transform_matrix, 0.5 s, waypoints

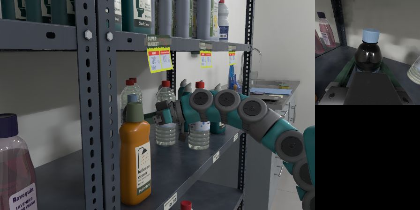R 543 -60 1008, 90 36 -26, 37 -93 0, 66. Camera 43 653 1224, 48 -86 -18, -87 -49 0
matrix: 0.238 0.373 0.897 0.543 0.097 -0.928 0.360 -0.060 0.966 0.002 -0.257 1.008; gripper: 0.066

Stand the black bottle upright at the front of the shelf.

matrix: 0.241 0.374 0.896 0.447 0.098 -0.928 0.361 -0.103 0.965 0.001 -0.260 1.004; gripper: 0.056
